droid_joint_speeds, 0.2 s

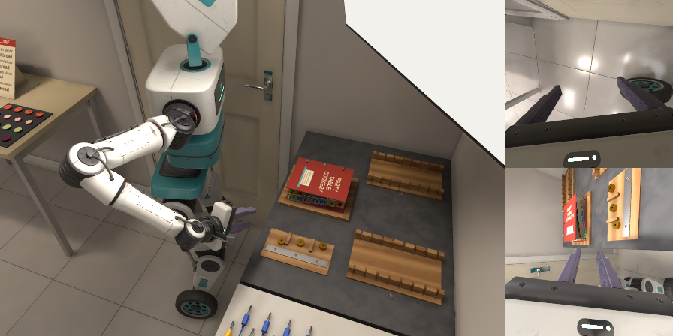R joints 58 126 -98 123 -11 46 -30, 271 -355 973, 50 70 -51, -25 -45 -86, 36. L joints -24 20 -50 32 35 -17 -70, -180 325 394, -34 0 -94, 94 3 -34, 128. Torso joints 387. Base. Camera 359 -1116 1860, -7 74 -67, 100 8 -2

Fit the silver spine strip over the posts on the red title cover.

[-0.77, -0.40, 1.18, -0.04, -0.67, -0.42, 0.98, 0.72, 0.00, 0.00, 0.00, 0.01, -0.01, 0.00, 0.01, 0.00, 0.000, 0.000, 0.000, 0.00]
